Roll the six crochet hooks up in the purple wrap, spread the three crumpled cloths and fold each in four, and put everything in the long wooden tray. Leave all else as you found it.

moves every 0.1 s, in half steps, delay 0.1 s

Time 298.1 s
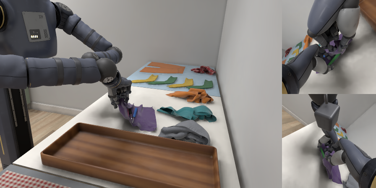C520 R480577439507596526524473593000t516541623i516556624m507545563r490543556l478542551e409529359 L481589454509600500401509494011t515472625i515436626m507456574r490459566l479461560e465549533

L500510500
L500510500i499498500
L500510500
L501508502
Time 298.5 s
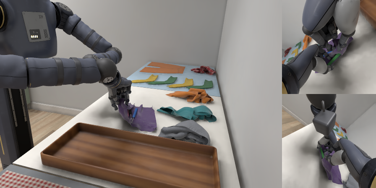C520 R480577439507596526524473593000t516541623i516556624m507545563r490543556l478542551e409529359 L481591454509600500401509494011t515472625i515436625m507456574r490459566l479461560e464550533

hold
hold
Li499496500
hold
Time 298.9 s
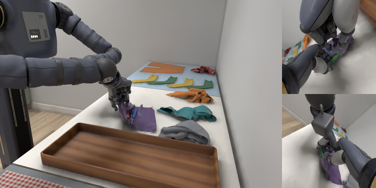C520 R480577439507596526524473593000t516541623i516556624m507545563r490543556l478542551e409529360 L481591454509600500401509494010t515472625i515436625m507456574r490459566l479461560e464550533

L500502500t500499500i499497501
R500496500 L499504498
L501506497t500498499i500498500
R500496500 L501508497t501493499i501504499m500500499l500500499
